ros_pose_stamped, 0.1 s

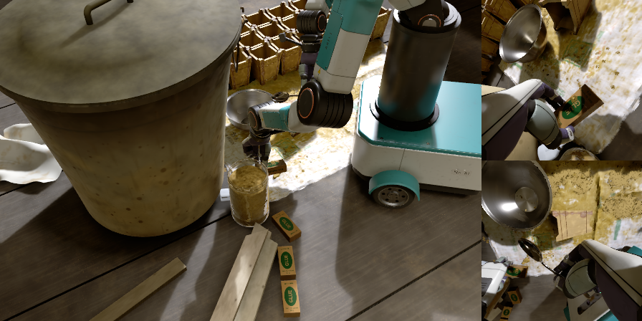R 297 -31 205, -2 90 -44, -13 -44 -89, 0, tips 16 41 121, 25 54 121, 7 55 122, -8 29 64, -17 31 56. L 397 162 60, -9 45 -89, -40 80 45, 36, tips 15 -19 122, 24 -71 123, 6 -71 122, -8 -28 65, -16 -31 57. Camera 182 1193 1204, 18 -66 -72, -98 -22 -4
right_pose: {position: {x: 0.2969, y: -0.0313, z: 0.2048}, orientation: {x: -0.847, y: 0.051, z: 0.045, w: 0.528}}
right_gripper: {position: 0.0000}
right_thumb: {thumb_x: 0.0158, thumb_y: 0.0414, thumb_z: 0.1207}
right_index: {index_x: 0.0245, index_y: 0.0537, index_z: 0.1209}
right_middle: {middle_x: 0.0068, middle_y: 0.0547, middle_z: 0.1224}
right_ring: {ring_x: -0.0079, ring_y: 0.0290, ring_z: 0.0640}
right_little: {little_x: -0.0172, little_y: 0.0309, little_z: 0.0563}
left_pose: {position: {x: 0.3970, y: 0.1620, z: 0.0601}, orientation: {x: -0.208, y: 0.949, z: 0.237, w: 0.002}}
left_gripper: {position: 0.0365}
left_thumb: {thumb_x: 0.0151, thumb_y: -0.0194, thumb_z: 0.1215}
left_index: {index_x: 0.0237, index_y: -0.0707, index_z: 0.1231}
left_middle: {middle_x: 0.0065, middle_y: -0.0711, middle_z: 0.1225}
left_ring: {ring_x: -0.0077, ring_y: -0.0282, ring_z: 0.0649}
left_little: {little_x: -0.0163, little_y: -0.0309, little_z: 0.0567}

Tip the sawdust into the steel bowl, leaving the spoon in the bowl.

right_pose: {position: {x: 0.2841, y: 0.0146, z: 0.1879}, orientation: {x: -0.874, y: 0.051, z: 0.055, w: 0.480}}
right_thumb: {thumb_x: 0.0171, thumb_y: 0.0523, thumb_z: 0.1158}
right_index: {index_x: 0.0226, index_y: 0.0480, index_z: 0.1197}
right_middle: {middle_x: 0.0063, middle_y: 0.0501, middle_z: 0.1204}
right_ring: {ring_x: -0.0082, ring_y: 0.0292, ring_z: 0.0631}
right_little: {little_x: -0.0170, little_y: 0.0310, little_z: 0.0574}
left_pose: {position: {x: 0.3976, y: 0.1678, z: 0.0534}, orientation: {x: -0.140, y: 0.965, z: 0.218, w: 0.027}}
left_gripper: {position: 0.0220}
left_thumb: {thumb_x: 0.0164, thumb_y: -0.0299, thumb_z: 0.1195}
left_index: {index_x: 0.0228, index_y: -0.0627, index_z: 0.1219}
left_middle: {middle_x: 0.0063, middle_y: -0.0668, middle_z: 0.1214}
left_ring: {ring_x: -0.0079, ring_y: -0.0283, ring_z: 0.0632}
left_little: {little_x: -0.0157, little_y: -0.0310, little_z: 0.0575}
